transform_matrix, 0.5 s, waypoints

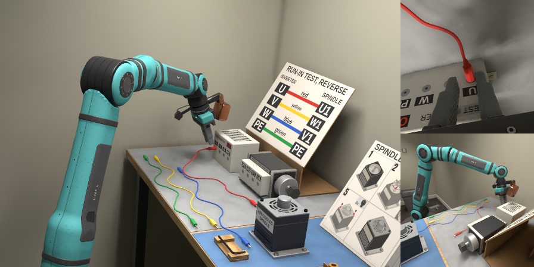R 723 444 884, 36 -3 -93, 8 100 0, 22. Camera -230 -1234 1538, 45 83 -31, 89 -45 8
matrix: -0.929 0.077 0.361 0.723 0.070 0.997 -0.030 0.444 -0.363 -0.003 -0.932 0.884; gripper: 0.022

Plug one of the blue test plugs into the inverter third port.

matrix: -0.826 -0.468 0.314 0.662 -0.439 0.884 0.162 0.414 -0.353 -0.003 -0.936 0.899
